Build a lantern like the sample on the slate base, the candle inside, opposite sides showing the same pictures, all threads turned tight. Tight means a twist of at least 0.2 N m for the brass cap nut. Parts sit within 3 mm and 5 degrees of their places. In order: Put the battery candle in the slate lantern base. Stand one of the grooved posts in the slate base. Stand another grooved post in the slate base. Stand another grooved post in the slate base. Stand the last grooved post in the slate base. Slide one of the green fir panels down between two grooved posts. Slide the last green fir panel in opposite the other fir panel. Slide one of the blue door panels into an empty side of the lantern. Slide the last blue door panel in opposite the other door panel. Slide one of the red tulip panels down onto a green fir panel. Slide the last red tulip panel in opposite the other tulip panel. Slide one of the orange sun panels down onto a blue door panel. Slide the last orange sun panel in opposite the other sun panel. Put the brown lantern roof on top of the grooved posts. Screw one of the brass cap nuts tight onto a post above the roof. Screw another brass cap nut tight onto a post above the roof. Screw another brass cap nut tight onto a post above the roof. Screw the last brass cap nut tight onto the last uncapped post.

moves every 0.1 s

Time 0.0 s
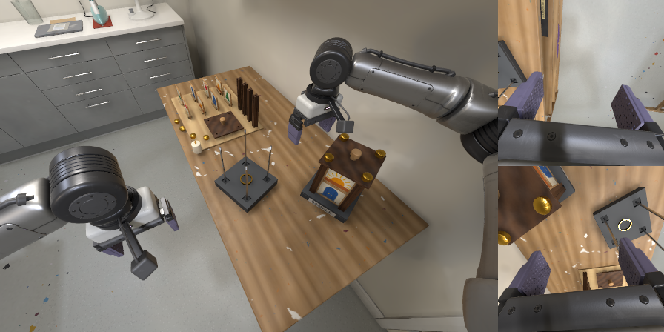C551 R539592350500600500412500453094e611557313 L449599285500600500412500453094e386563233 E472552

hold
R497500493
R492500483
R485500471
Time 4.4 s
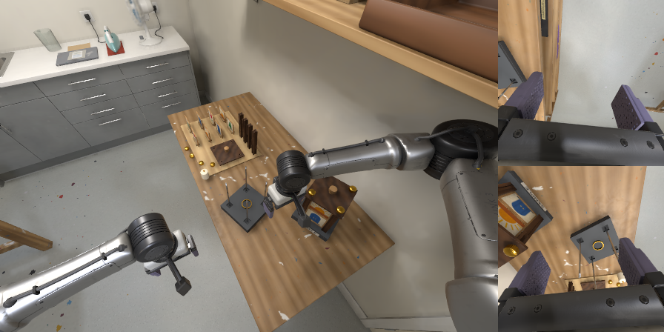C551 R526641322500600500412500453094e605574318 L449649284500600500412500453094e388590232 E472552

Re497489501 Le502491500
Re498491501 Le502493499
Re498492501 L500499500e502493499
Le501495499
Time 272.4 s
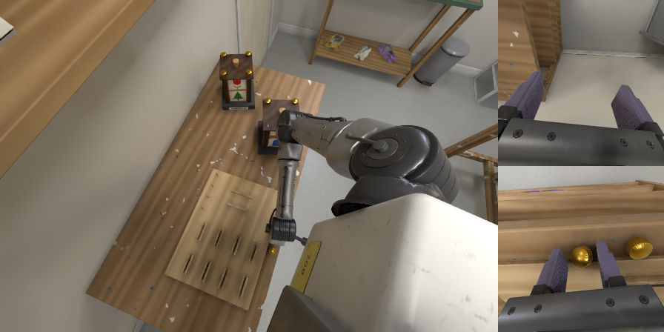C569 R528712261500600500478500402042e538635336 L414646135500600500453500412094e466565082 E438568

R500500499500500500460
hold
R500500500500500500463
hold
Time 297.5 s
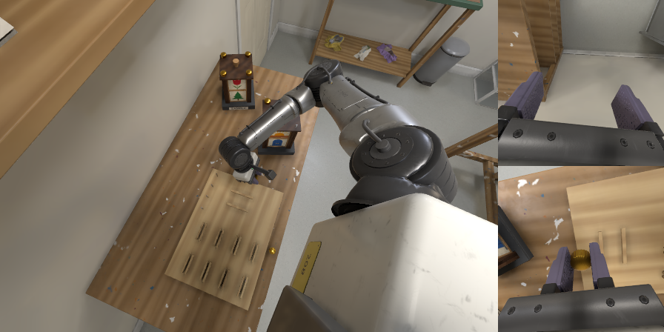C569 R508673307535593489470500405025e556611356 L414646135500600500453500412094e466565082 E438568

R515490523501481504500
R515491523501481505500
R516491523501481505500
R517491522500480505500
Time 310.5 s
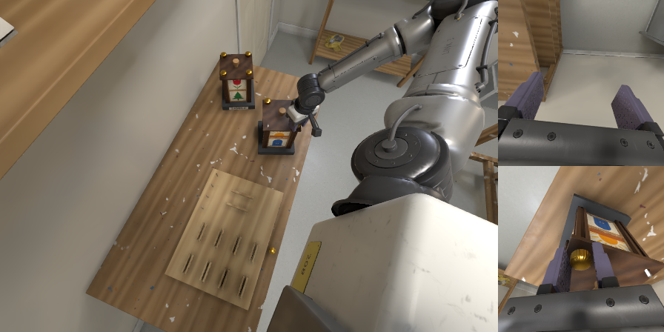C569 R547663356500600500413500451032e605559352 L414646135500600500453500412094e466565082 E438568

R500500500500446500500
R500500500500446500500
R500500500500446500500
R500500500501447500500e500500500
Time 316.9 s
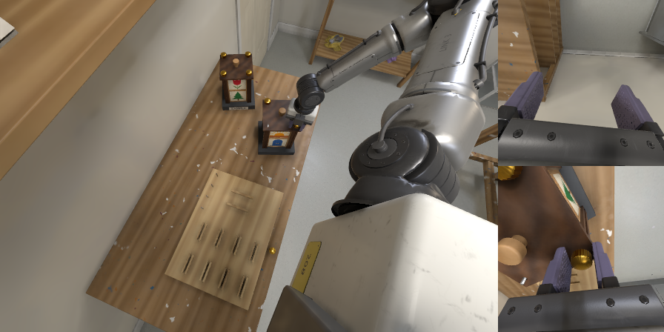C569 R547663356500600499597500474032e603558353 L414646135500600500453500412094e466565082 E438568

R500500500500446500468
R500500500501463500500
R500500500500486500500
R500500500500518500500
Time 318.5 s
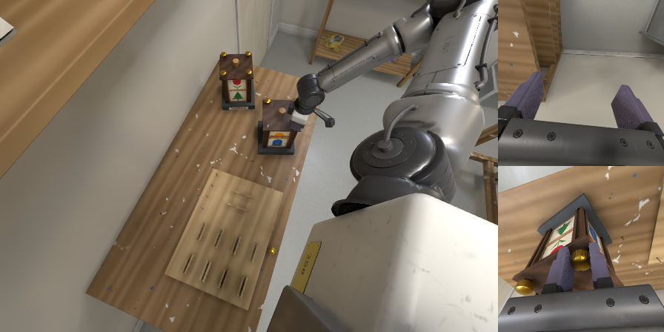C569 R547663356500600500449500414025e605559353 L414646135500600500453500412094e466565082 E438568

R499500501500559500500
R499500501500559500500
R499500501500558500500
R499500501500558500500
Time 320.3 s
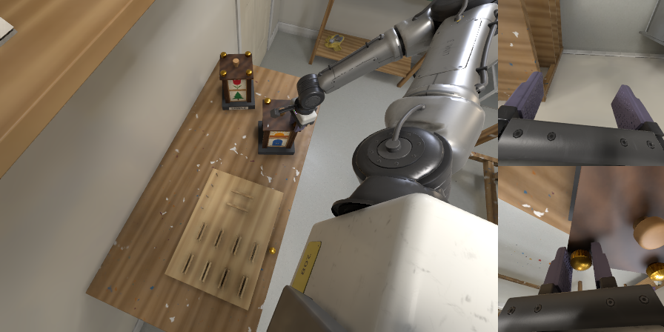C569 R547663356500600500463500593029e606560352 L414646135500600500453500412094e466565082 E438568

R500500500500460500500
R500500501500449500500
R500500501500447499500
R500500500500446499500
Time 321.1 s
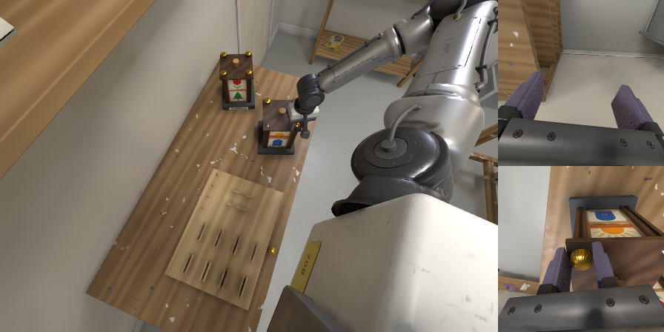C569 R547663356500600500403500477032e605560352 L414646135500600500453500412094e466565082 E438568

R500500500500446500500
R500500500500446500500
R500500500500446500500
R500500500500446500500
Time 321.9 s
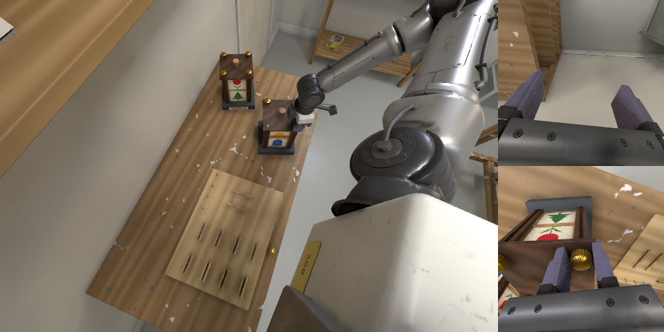C569 R547663356499600500520500402032e604559353 L414646135500600500453500412094e466565082 E438568

R500500500500446500500
R500500500500446500500
R500500500501446500500
R500499500501447500500e500499500
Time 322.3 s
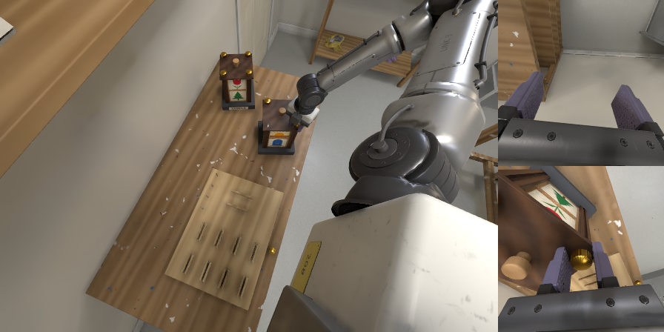C569 R547663356500600500583500444032e603558353 L414646135500600500453500412094e466565082 E438568

R500499500500447500500
R500500500500446500500
R500500501500449500468
R500500500500466500500
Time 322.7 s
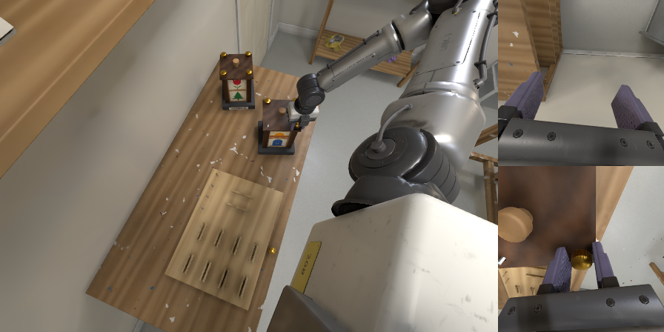C569 R547663356500600500599500516032e603557354 L414646135500600500453500412094e466565082 E438568

R500500500500488500500
R500500500500518500500
R500500500500543500500e504504498
R500500500500557500500
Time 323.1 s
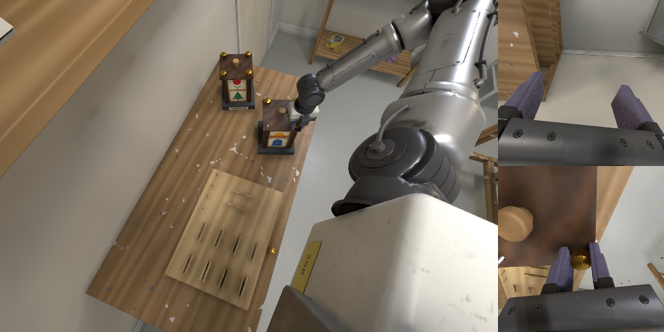C569 R547663356500600500600500500025e603557353 L414646135500600500453500412094e466565082 E438568

R500500500500559500500
R499500500500558500500
R499500500500559500500
R499500500500559500500
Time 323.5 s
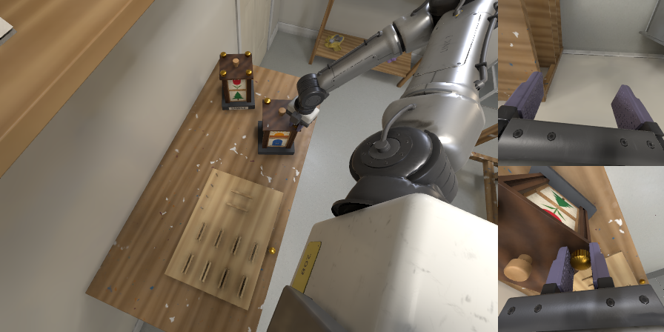C569 R547663356500600500566500425025e604558353 L414646135500600500453500412094e466565082 E438568

R499500500500558500500
R499500500500559500500
R499500500500559500500
R499500500500559500500e502504499
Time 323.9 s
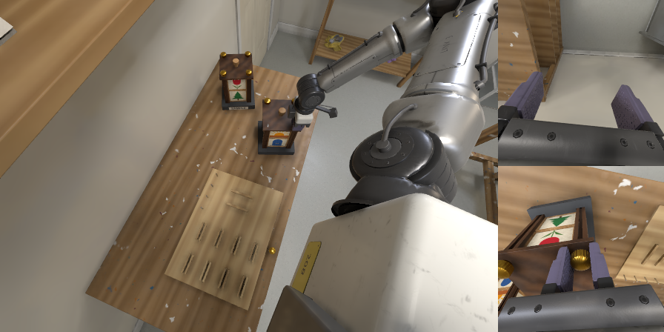C569 R547663356500600500499500400025e604558353 L414646135500600500453500412094e466565082 E438568

R499500500500558500500
R499500500500558500500
R499500501500559500500
R499500501500559500500
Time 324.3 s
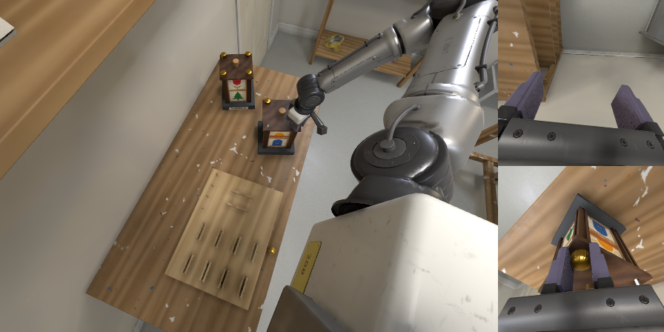C569 R547663356500600500425500433025e605559353 L414646135500600500453500412094e466565082 E438568

R499500501500559500500
R499500501500559500500e504505498
R500500501500559500500
R500500501500558500500
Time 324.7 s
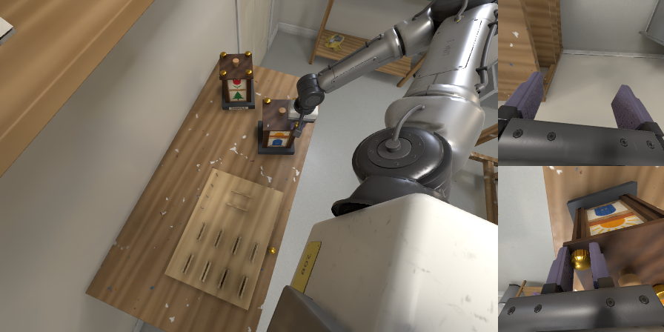C569 R547663356500600500401500512025e606561352 L414646135500600500453500412094e466565082 E438568

R500500501500558500500
R500500501500559500500
R500500501500555500500
R500500501500535500500
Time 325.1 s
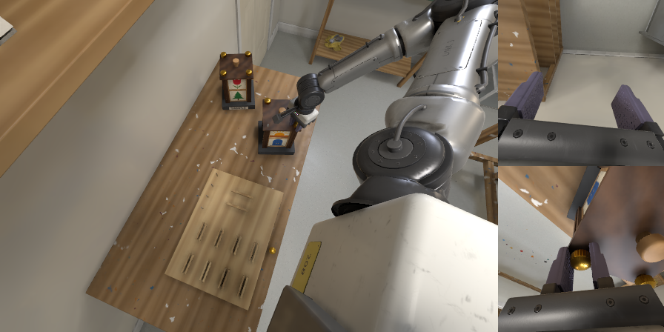C569 R547663356500600500449500586025e606561352 L414646135500600500453500412094e466565082 E438568

R500500501500514500500
hold
hold
R500500500500502500510
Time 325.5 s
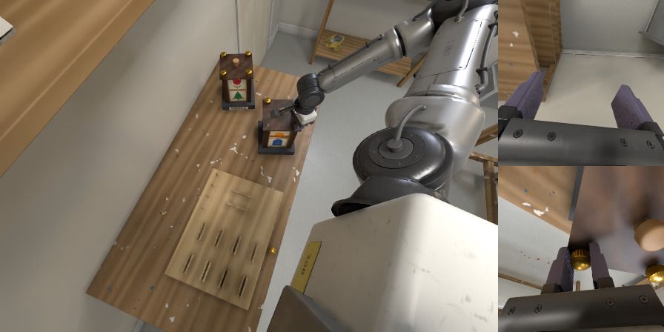C569 R547663356500600500460500592025e606561352 L414646135500600500453500412094e466565082 E438568

R500500500500500500507
R500500500500480500500
R500500501500458500500
R500500501500446500500
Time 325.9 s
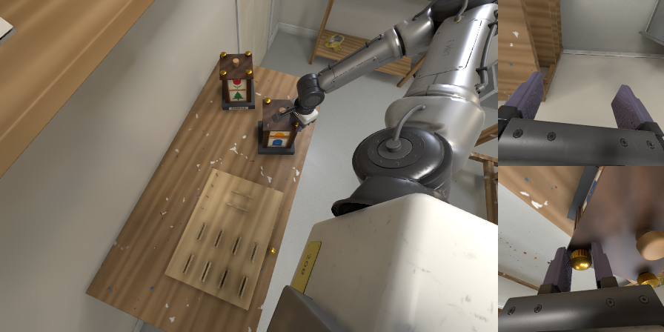C569 R547663356500600500437500578032e606560352 L414646135500600500453500412094e466565082 E438568

R500500500500444500500
R500500499500444500500e500501500
R500500500500444500500
R500500500500444500500
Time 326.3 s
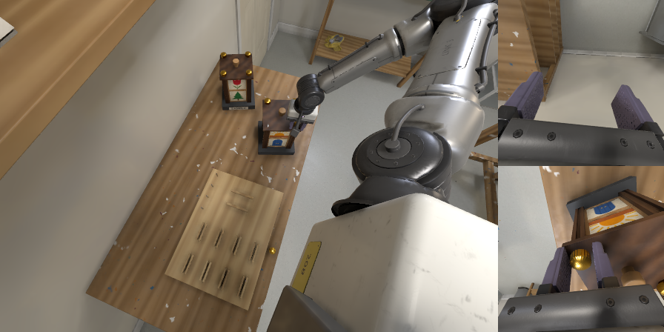C569 R547663356500600500400500509032e606560352 L414646135500600500453500412094e466565082 E438568

R500500500500444500500
R500500500500444500500
R500500500500444500500
R500500500500445500500
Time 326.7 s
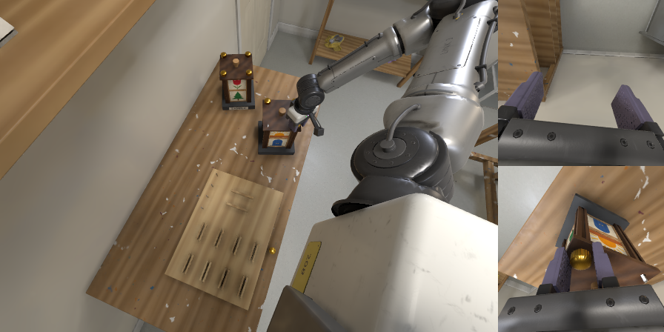C569 R547664356500600500418500443032e605559353 L414646135500600500453500412094e466565082 E438568

R500500500500444500500
R500500500500444500500e500500500
R500500500500444500500
R500500500500444500500
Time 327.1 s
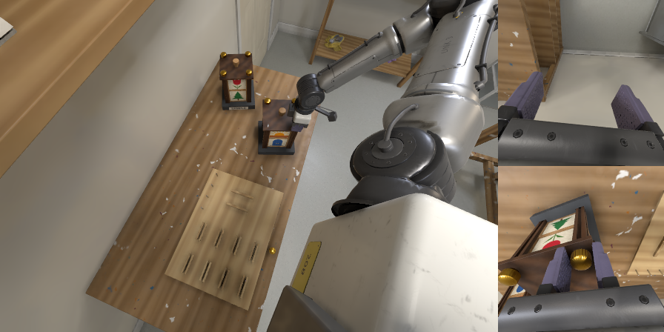C569 R547663356500600500494500400032e604559353 L414646135500600500453500412094e466565082 E438568

R500500500500444500500
R500500500500444500500
R500500500500444500500
R500500500500444500500e501499500
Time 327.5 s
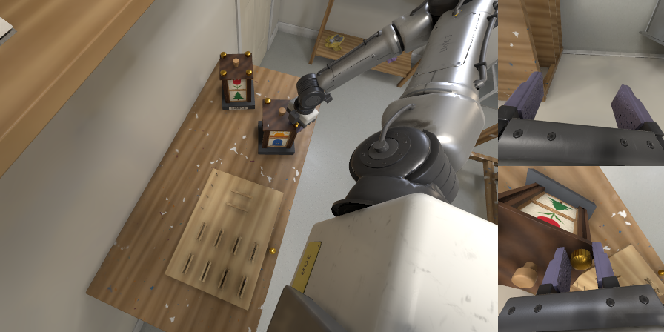C569 R547663356500600500567500426032e603558353 L414646135500600500453500412094e466565082 E438568

R500500500500444500500
R500500500500444500500
R500500500500447500468
R500500500500464500500
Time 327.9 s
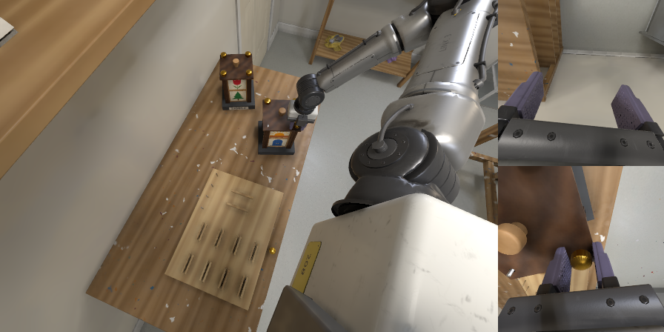C569 R547663356500600500600500495032e603558354 L414646135500600500453500412094e466565082 E438568

R500500500500487501500
R500500500500518501500
R500500500500543500500
R500500500500555500500
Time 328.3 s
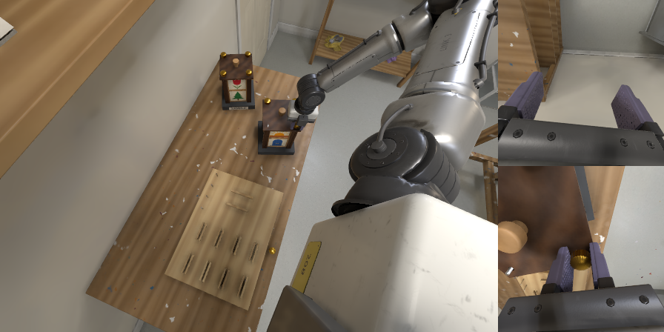C569 R547663356499600500598500479025e603557353 L414646135500600500453500412094e466565082 E438568

R500500500500557500500e504504498
R500500500500558500500
R499500500500558500500
R499500500500558500500
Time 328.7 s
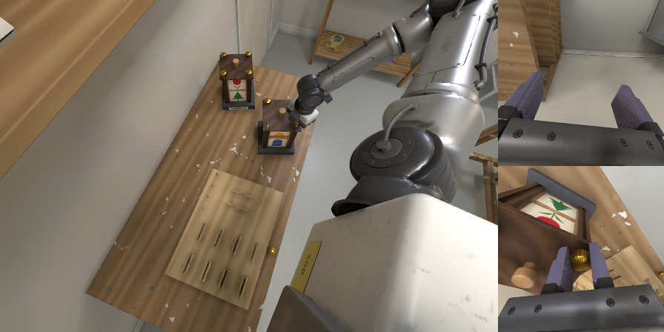C569 R547664356500600500551500414025e604559353 L414646135500600500453500412094e466565082 E438568

R499500500500558500500
R499500500500557500500
R499500500500557500500
R499500500500558500500
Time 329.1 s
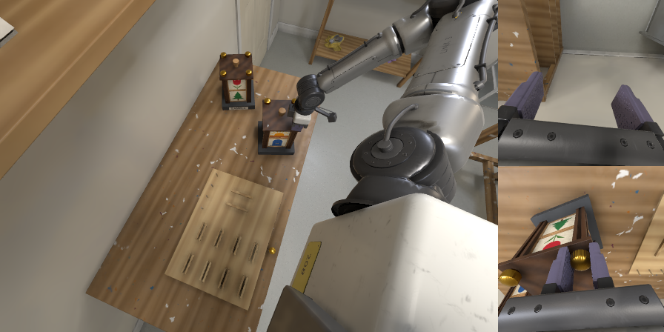C569 R547664356500600501482500402025e604559353 L414646135500600500453500412094e466565082 E438568

R499500500500558500500e503502499
R499500500500558500500
R499500500500557500500
R499500501500557500500
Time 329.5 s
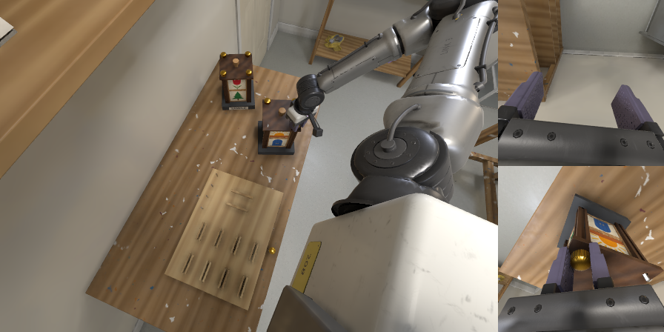C569 R547664356500600500411501455025e605560353 L414646135500600500453500412094e466565082 E438568

R499500501500554500500
R500500501500536500500
hold
R500500499
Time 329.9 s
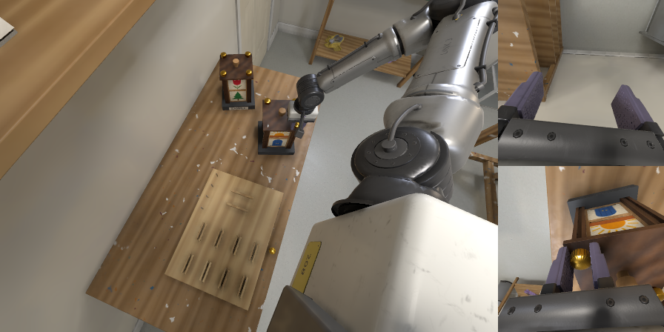C569 R547664356501600500400501504025e605560352 L414646135500600500453500412094e466565082 E438568

R499500499500501500500
hold
hold
R500500499500512500500
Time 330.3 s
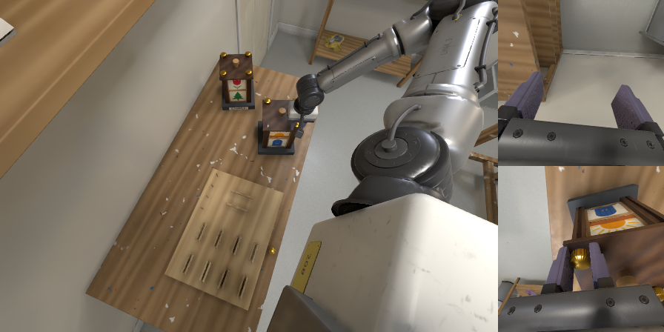C569 R547664356501600500400501505025e605560352 L414646135500600500453500412094e466565082 E438568

R500500499500521500500e504503498
R499500500500517500500
hold
hold
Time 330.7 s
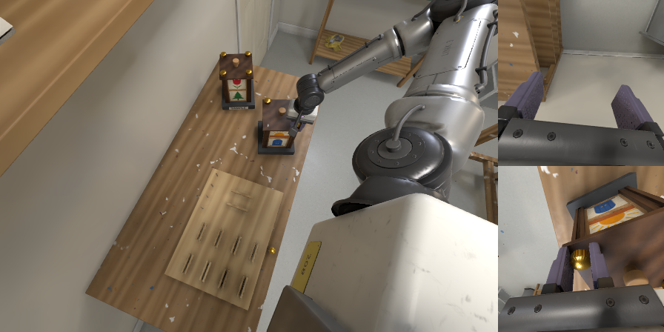C569 R547663356501600500403501525025e606561352 L414646135500600500453500412094e466565082 E438568

hold
R500500500500524501500
R500500500500547501500
R500500500500558500500
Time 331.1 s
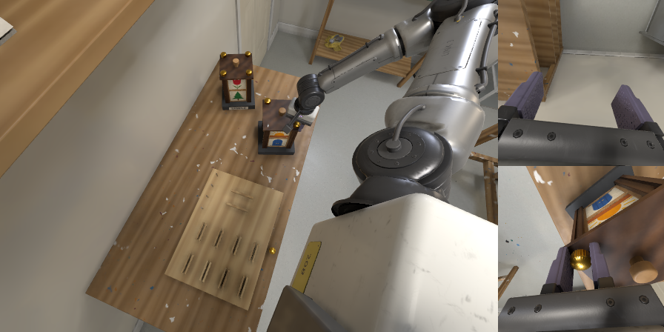C569 R547663356500600500415500553026e606561352 L414646135500600500453500412094e466565082 E438568

R500500500500554500500
R500500500500535500500
R500500500500515500500
hold
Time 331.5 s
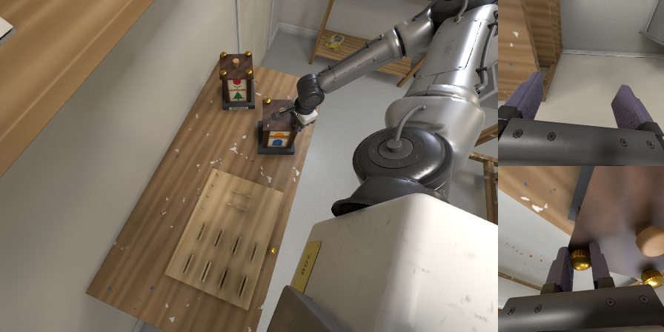C569 R547663356500600500452500588026e606561352 L414646135500600500453500412094e466565082 E438568

hold
R500500500500501500510
R500500500500501500509
hold
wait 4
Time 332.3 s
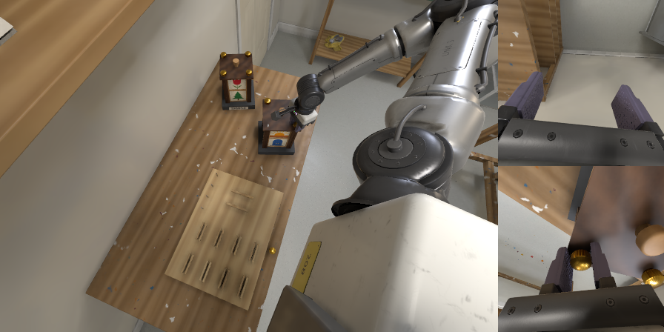C569 R547663356500600500453500588032e606561352 L414646135500600500453500412094e466565082 E438568

hold
hold
hold
R499487500500497500500
R498473499500493500508
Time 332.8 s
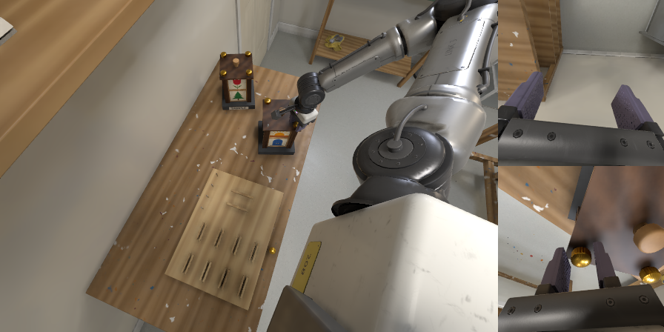C569 R547662355500600500452500588034e607560351 L414646135500600500453500412094e466565082 E438568

R492463497500487500500
R484462493500482500500
R473467488500480500500
R467474485500481500500
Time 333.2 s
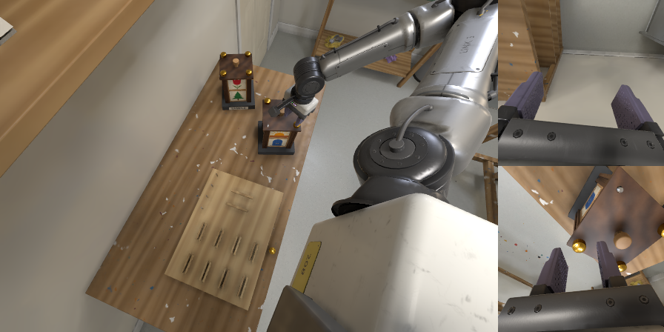C569 R539646352500600500431500572042e610556349 L414646135500600500453500412094e466565082 E438568

R463482481500481500500
R461487478500480500500
R460493476500480500500
R461498475500480500500
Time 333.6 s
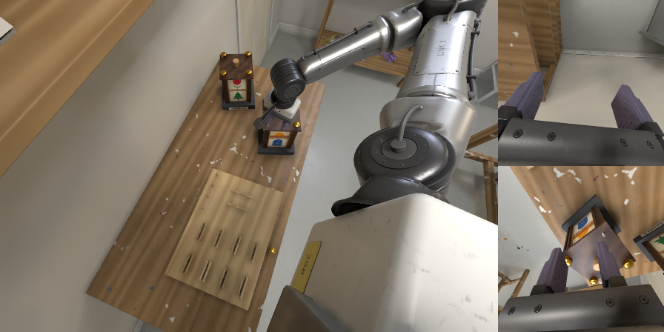C569 R525641344500600500415500553042e600564356 L414646135500600500453500412094e466565082 E438568

R462503473500480500500
R463505472500480500500
R465508470499481500500e456526514
R468511468499481500500
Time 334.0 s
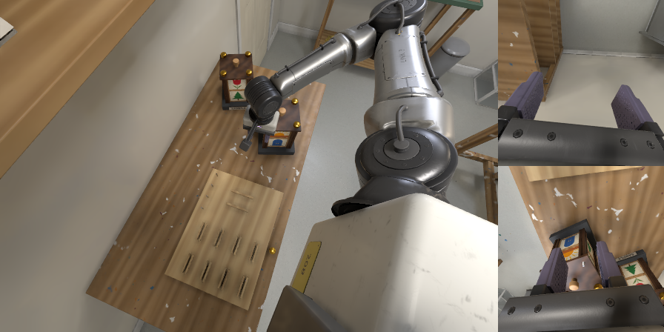C569 R508643331500600500403500524042e583576363 L414646135500600500453500412094e466565082 E438568

R471513467500480500500
R475515465500480500500
R479517463500481500500
R482519462500481500500
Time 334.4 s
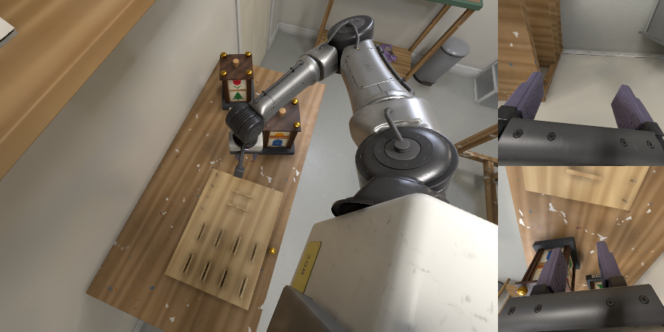C569 R498650316501600500400501495042e564588365 L414646135500600500453500412094e466565082 E438568

R486521461500480500500
R490522460500480500500
R495522460500481500500e466525491
R499523460500481500500e468524489
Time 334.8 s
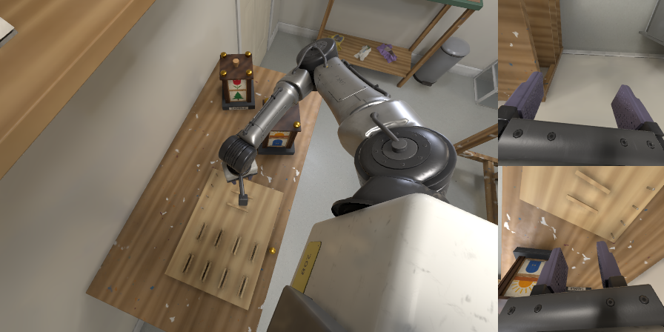C569 R494659300500600501405501468042e549599361 L414646135500600500453500412094e466565082 E438568

R502523461499480501500
R506524460499480500500
R510524461500481500500
R512523462500481500500
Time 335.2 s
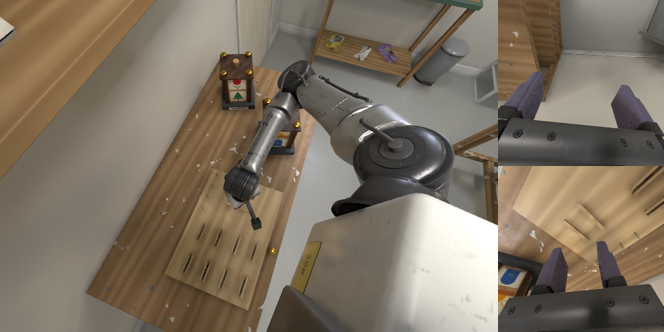C569 R496668285500600500416500445042e538610355 L414646135500600500453500412094e466565082 E438568

R515523463500480500500
R517524464500480500500e482524480
R518523465500480500500e483523479
R520523465500480500500e486523478
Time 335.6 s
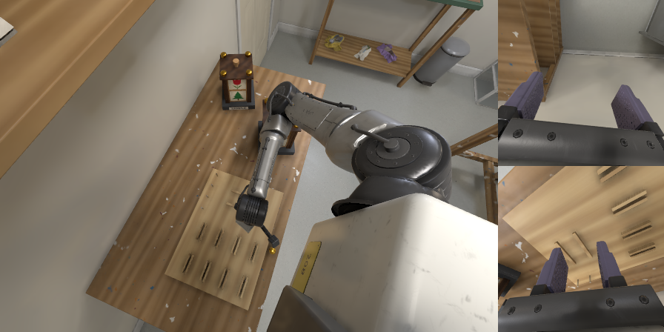C569 R503678271500600501435500424042e530621347 L414646135500600500453500412094e466565082 E438568

R522523466499481500500e488523477
R523524467499481500500e489522476
R524523469500481500500
R525523469500480500500
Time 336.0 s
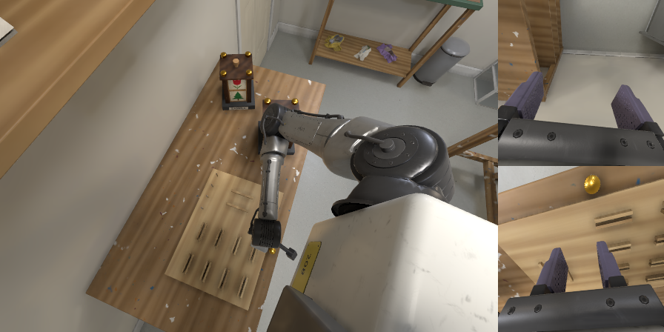C569 R514689255500600500462500407042e526630336 L414646135500600500453500412094e466565082 E438568

R525524469500480500500
R524525472500481500500e492518473
R519523478500484500500e493514478
R513520486500488499500e495509485
